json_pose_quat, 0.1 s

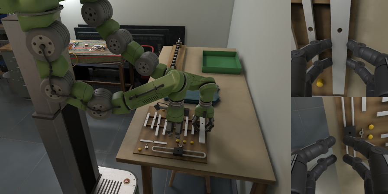R 496 -94 165, 0 0 -100, 9 100 0, 10, tips 18 -13 147, 18 13 147, -18 13 147, -18 -13 147. L 617 111 37, 0 0 -100, 100 1 0, 20, tips 18 18 146, 18 -18 146, -18 -18 146, -18 18 146. Base. Camera 568 -828 827, -21 81 -54, 97 23 -4
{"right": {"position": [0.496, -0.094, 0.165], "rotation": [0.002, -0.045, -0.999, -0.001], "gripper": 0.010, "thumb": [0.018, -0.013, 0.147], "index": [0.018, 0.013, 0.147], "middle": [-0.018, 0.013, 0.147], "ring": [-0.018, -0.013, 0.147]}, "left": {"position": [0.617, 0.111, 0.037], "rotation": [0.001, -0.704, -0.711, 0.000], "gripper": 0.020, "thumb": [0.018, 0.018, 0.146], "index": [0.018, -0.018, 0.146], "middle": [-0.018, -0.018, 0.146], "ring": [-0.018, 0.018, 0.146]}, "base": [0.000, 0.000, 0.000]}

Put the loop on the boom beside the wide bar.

{"right": {"position": [0.508, -0.072, 0.138], "rotation": [0.001, -0.045, -0.999, -0.001], "index": [0.018, 0.013, 0.146]}, "left": {"position": [0.613, 0.124, 0.074], "rotation": [0.002, -0.643, -0.766, 0.001], "gripper": 0.005, "thumb": [0.018, -0.004, 0.136], "index": [0.018, 0.013, 0.130], "middle": [-0.018, 0.012, 0.131], "ring": [-0.018, -0.012, 0.131]}}
